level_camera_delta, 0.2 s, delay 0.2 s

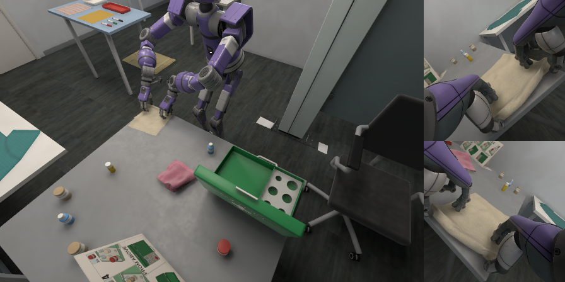R -413 887 973, 0 100 0, -33 0 -94, 45, tips 15 17 124, 23 77 126, 6 76 125, -10 40 66. L -279 887 904, 0 100 0, 63 0 77, 44, tips 15 -17 124, 24 -76 126, 6 -76 125, -10 -40 66. Base. Camera 1648, 1 79 61, 100 -1 0

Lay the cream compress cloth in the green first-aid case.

R500473500500500500499t500499500i501501500m500500500r500500500 L500473500500500500501t500500500i500500500m500501500r500500500 B500500500
